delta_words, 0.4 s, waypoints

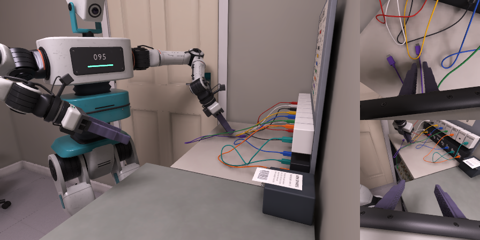R -189 227 660, 72 54 43, 51 0 -86, 80. L 218 355 1034, 55 83 7, 13 0 -99, 16. Base. Camera 1193, -1 27 96, 100 4 0

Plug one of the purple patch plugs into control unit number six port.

R right 0 L right 5 down 18 near 1 tipaway 0 B500500500
